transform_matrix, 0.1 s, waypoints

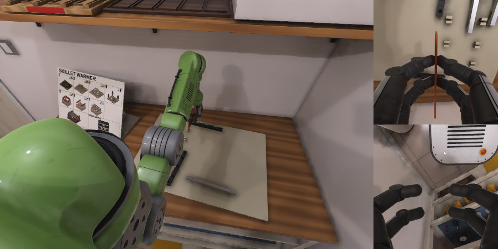R 173 -190 768, 0 0 -100, 0 100 0, 34, tips 19 -25 130, 18 25 131, -18 25 131, -18 -25 130. L 554 399 1053, 1 0 -100, -41 91 -1, 0, tips 19 7 146, 18 -7 147, -18 -7 146, -18 7 146. Base. Head 39 46. Camera 95 52 1599, 54 44 -72, 63 -77 0
right matrix: -1.000 -0.001 0.004 0.173 -0.001 1.000 -0.002 -0.190 -0.004 -0.002 -1.000 0.768; gripper: 0.034; thumb: 0.019 -0.025 0.130; index: 0.018 0.025 0.131; middle: -0.018 0.025 0.131; ring: -0.018 -0.025 0.130
left matrix: -0.910 -0.415 0.007 0.554 -0.415 0.910 -0.004 0.399 -0.005 -0.007 -1.000 1.053; gripper: 0.000; thumb: 0.019 0.007 0.146; index: 0.018 -0.007 0.147; middle: -0.018 -0.007 0.146; ring: -0.018 0.007 0.146
base: 0.000 0.000 0.000
head: 0.684 0.800

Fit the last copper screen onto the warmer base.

right matrix: -1.000 -0.001 0.006 0.173 -0.001 1.000 -0.002 -0.190 -0.006 -0.002 -1.000 0.768; index: 0.018 0.025 0.130
left matrix: -0.920 -0.392 -0.003 0.508 -0.392 0.920 0.001 0.466 0.003 0.002 -1.000 1.054; gripper: 0.001; thumb: 0.019 -0.005 0.141; index: 0.018 0.009 0.139; middle: -0.018 0.008 0.139; ring: -0.018 -0.008 0.139
base: 0.001 0.000 0.001
head: 0.682 0.800
